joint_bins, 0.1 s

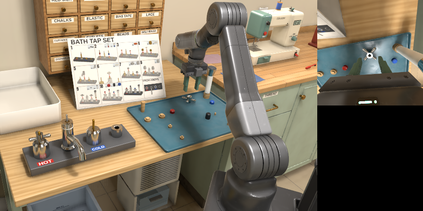R joints 56 55 58 0 67 -9, 362 -567 79, 0 0 -100, -73 -68 0, 48. Torso joints 426. Camera 158 769 760, 22 -83 -51, -95 -30 9

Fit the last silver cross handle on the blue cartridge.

128 130 129 128 125 127 112 128
